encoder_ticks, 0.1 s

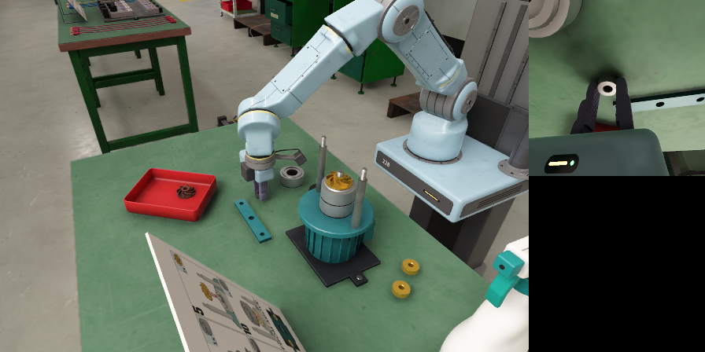R joints -12 46 -16 88 0 57 -26, 636 22 839, -1 0 -100, -2 100 0, 23. Torso joints 451. Camera 901 626 1364, -33 -74 -58, -90 43 -2
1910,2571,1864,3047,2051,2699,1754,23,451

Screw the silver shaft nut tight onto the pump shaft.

1910,2545,1868,3027,2016,2751,1722,0,451
